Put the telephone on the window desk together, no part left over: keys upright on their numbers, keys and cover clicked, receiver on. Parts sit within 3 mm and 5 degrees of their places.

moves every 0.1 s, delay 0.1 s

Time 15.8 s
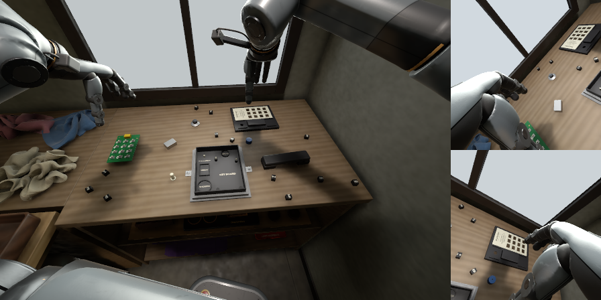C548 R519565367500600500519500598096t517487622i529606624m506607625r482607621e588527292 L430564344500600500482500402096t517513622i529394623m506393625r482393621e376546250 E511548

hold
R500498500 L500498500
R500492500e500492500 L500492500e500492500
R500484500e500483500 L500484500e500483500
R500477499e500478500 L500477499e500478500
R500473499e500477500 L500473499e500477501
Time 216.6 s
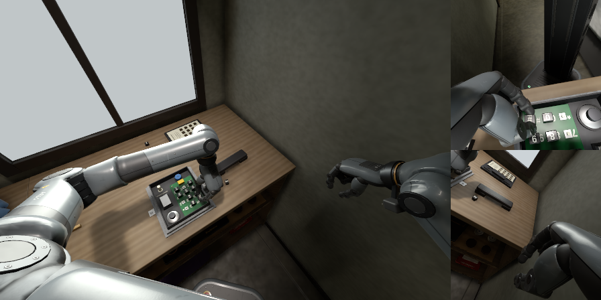C548 R581611313500600500459500591007t517530624i525563625m506544575r487540567e618590210 L479645324456589490428472564002t516467623i524442626m506456568r487459560e413589297 E511548

L500501500500496499500
L499503500499493499500
L499504500499494500500t502494499i499508498
L500505500
L500505500
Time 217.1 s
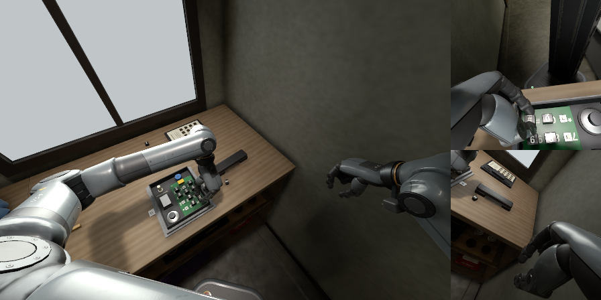C548 R581611313500600500459500591007t517530624i525563625m506544575r487540567e618590210 L479646324458590486424473559002t516467624i524442626m506456568r487459560e412590296 E511548

L500504500
hold
hold
hold
Lt501497500i500504499
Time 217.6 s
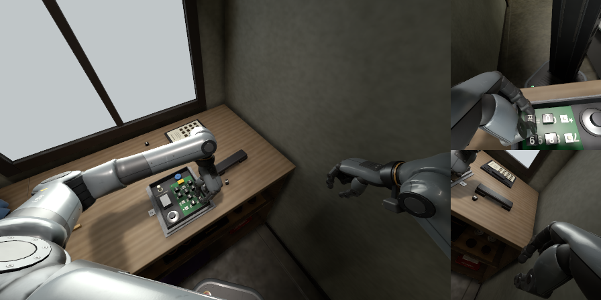C548 R581611313500600500459500591007t517530624i525563625m506544575r487540567e618590210 L479647324457589486424473558002t517467624i524442626m506456568r487459560e412590296 E511548

Lt500501500i500501500
Li500499500
Lt500502500i500499500
Lt500503500i500498499
Lt500505500i500498499
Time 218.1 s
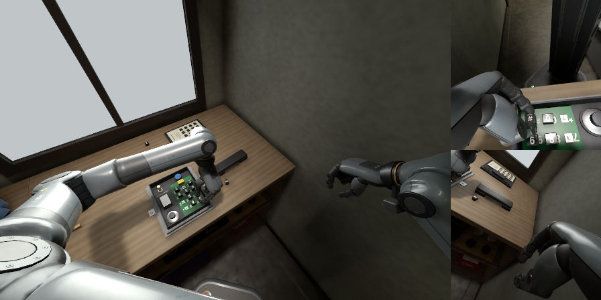C548 R581611313500600500459500591007t517530624i525563625m506544575r487540567e618590210 L479647324457589486424473558003t517467624i525439626m506456568r487459560e412590296 E511548

Lt500508500i501494499m500500502r500501502
Li500496499m500501504r500501504
Lt499509501i500499500m500501505r500501505
Li500501500m500500504r500500504
Lt499509501
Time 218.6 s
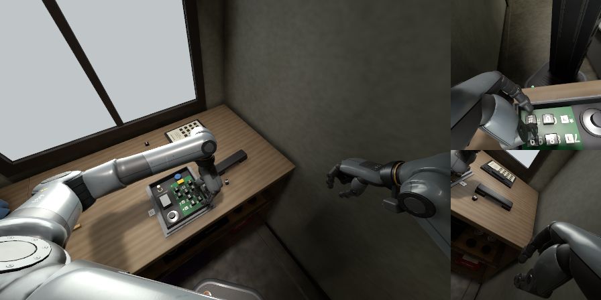C548 R581611313500600500459500591007t517530624i525563625m506544575r487540567e618590210 L479647324458589486424473558007t518470623i525436625m506456573r487460565e412591296 E511548

L499500501t498509501
L499499500t498509501m500500501r500500501
hold
L499496501t498508502
L499490501
L499488501t498507501i500501500
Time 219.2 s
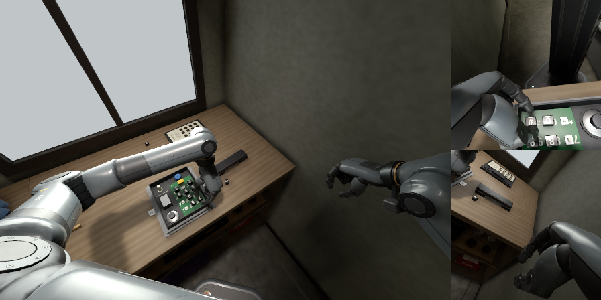C548 R581611313500600500459500591007t517530624i525563625m506544575r487540567e618590210 L479646324457589486424473558013t517476624i525436625m506456575r487460567e411590296 E511548

Lt500496500
Lt501492499
Lt501492499
hold
L499499501501501496500
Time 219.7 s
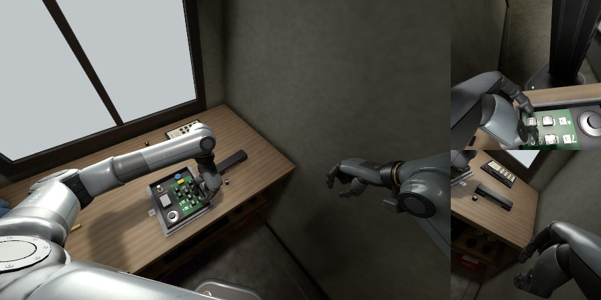C548 R581611313500600500459500591007t517530624i525563625m506544575r487540567e618590210 L479644324458589486424473558010t517473624i525437625m506456575r487460567e411589296 E511548

L497499502503501491500
L495499503504501487500
L493499503504502485500
L494499503504502485500
L494500504503502486500
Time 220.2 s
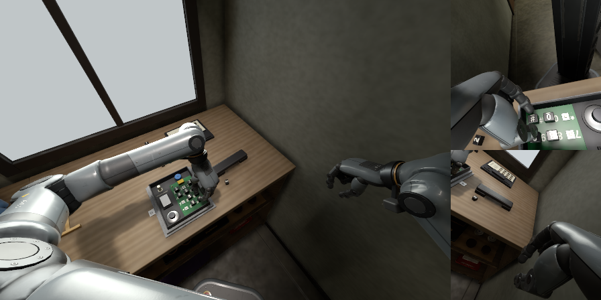C548 R581611313500600500459500591007t517530624i525563625m506544575r487540567e618590210 L478643325474596492421483559008t517471623i525437625m506456575r487460567e405589291 E511548

L494500504503502486500
L494500504504501485500
L496501502503501489500
L498503500501501495500
L499507500
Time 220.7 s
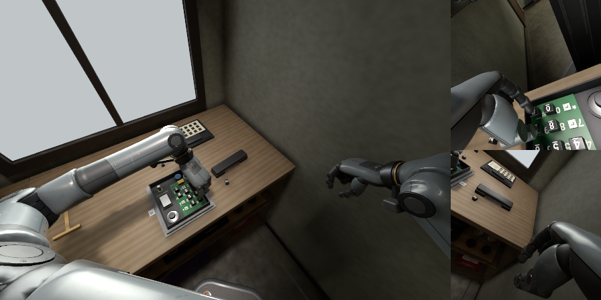C548 R581611313500600500459500591007t517530624i525563625m506544575r487540567e618590210 L476643327498600499420499561008t517471623i525437625m506456575r487460567e398589283 E511548

L501511501
L501510500500500500500
L499509501i500498500
Li500497501
Li500496501
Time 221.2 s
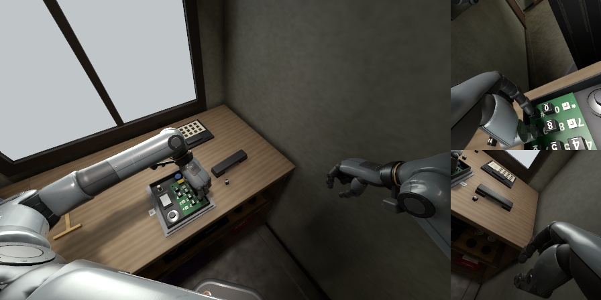C548 R581611313500600500459500591007t517530624i525563625m506544575r487540567e618590211 L476645328500600499421501561008t516472624i525439624m506456575r487460567e398590283 E511548

Lt501498500
L499500502i501495502
L499485501t501498500
L500473500t500499500i500496501
L500469500t500501500i500501500
